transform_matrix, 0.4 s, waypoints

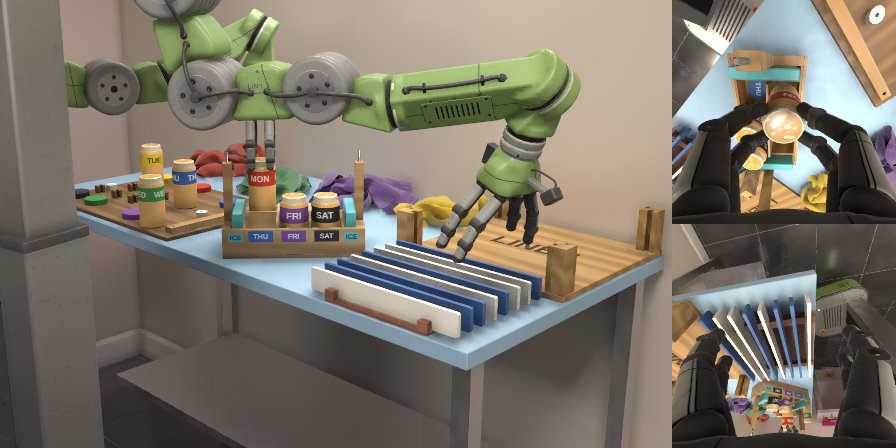R 289 -607 156, 11 33 -94, -95 31 0, 126, tips 18 -74 147, 18 74 147, -18 74 147, -18 -74 147. L 477 -21 174, 0 -1 -100, 80 60 -1, 30, tips 19 21 146, 18 -25 147, -18 -24 147, -18 24 147. Base. Camera -864 -1131 532, 79 55 -27, 57 -82 0
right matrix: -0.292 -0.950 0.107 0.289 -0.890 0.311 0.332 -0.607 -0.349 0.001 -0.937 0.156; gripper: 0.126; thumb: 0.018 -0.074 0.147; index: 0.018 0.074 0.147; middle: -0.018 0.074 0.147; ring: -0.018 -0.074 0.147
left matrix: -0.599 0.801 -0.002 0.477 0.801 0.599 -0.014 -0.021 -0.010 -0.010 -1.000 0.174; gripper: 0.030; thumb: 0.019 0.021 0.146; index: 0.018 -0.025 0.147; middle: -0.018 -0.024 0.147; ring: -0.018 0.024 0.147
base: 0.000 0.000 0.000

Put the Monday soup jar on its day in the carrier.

left matrix: -0.599 0.801 -0.003 0.477 0.801 0.599 -0.014 -0.021 -0.010 -0.010 -1.000 0.167; gripper: 0.015; thumb: 0.018 -0.007 0.133; index: 0.018 0.017 0.125; middle: -0.018 0.017 0.125; ring: -0.018 -0.016 0.126
